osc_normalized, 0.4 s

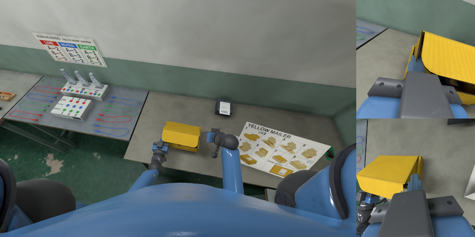R 435 -182 197, 56 21 -80, 5 -97 -22, 0. L 476 77 109, 97 -19 -18, -17 -98 7, 2. Base. Camera 97 -1 944, 52 -2 -86, -3 -100 0

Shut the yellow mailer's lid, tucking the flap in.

[0.292, 0.451, -0.050, 0.606, 0.545, -0.007, 1.00, 0.000, 0.000, 0.000, 0.000, 0.000, 0.000, 1.00, 0.000, 0.000, 0.000]
